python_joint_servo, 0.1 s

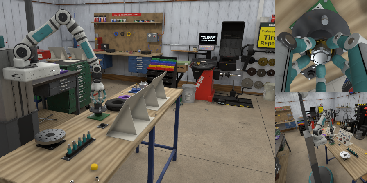R joints -33 44 111 0 25 33, 463 265 127, 0 0 -100, 100 0 0, 41, tips 0 -29 147, 27 -9 147, 17 23 146, -17 23 147, -27 -8 146. Torso joints 936. Base. Camera 1400 -1143 670, -38 88 -27, 92 40 1
arm.servo_j([-0.580, 0.769, 1.937, -0.004, 0.435, 0.581])
arm.gripper.move(0.041)
arm.move_thumb(0.000, -0.029, 0.147)
arm.move_index(0.027, -0.009, 0.147)
arm.move_middle(0.017, 0.023, 0.146)
arm.move_ring(-0.017, 0.023, 0.147)
arm.move_little(-0.027, -0.008, 0.146)
torso.move(0.936)
base.move(0.000, 0.000, 0.000)

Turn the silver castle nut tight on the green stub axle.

arm.servo_j([-0.580, 0.768, 1.939, -0.005, 0.434, 0.115])
arm.move_thumb(0.000, -0.028, 0.146)
arm.move_index(0.028, -0.009, 0.147)
arm.move_middle(0.017, 0.022, 0.147)
arm.move_ring(-0.016, 0.024, 0.147)
arm.move_little(-0.027, -0.008, 0.147)
